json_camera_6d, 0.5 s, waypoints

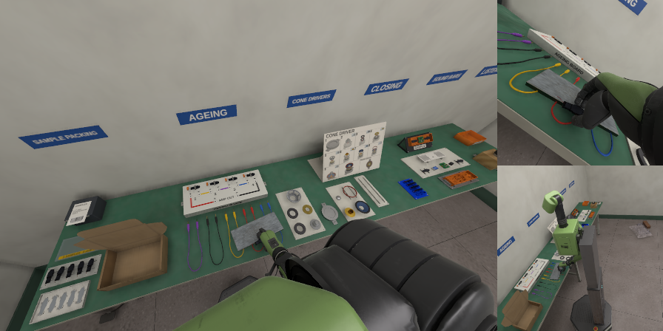R 65 357 787, -16 39 91, -38 -87 31, 25, tips 15 27 125, 24 67 126, 7 67 125, -10 40 66. Base. Camera 857, 0 -64 -77
{"arm": {"position": [0.065, 0.357, 0.787], "rotation": [-0.910, 0.300, -0.287, -0.384, -0.870, 0.308], "gripper": 0.025, "thumb": [0.015, 0.027, 0.125], "index": [0.024, 0.067, 0.126], "middle": [0.007, 0.067, 0.125], "ring": [-0.010, 0.040, 0.066]}, "base": [0.000, 0.000, 0.000]}

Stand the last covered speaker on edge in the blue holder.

{"arm": {"position": [0.064, 0.349, 0.793], "rotation": [-0.909, 0.298, -0.292, -0.380, -0.880, 0.283], "gripper": 0.025, "thumb": [0.015, 0.027, 0.125], "index": [0.024, 0.066, 0.126], "middle": [0.007, 0.067, 0.125], "ring": [-0.010, 0.040, 0.066]}, "base": [0.000, 0.000, 0.000]}
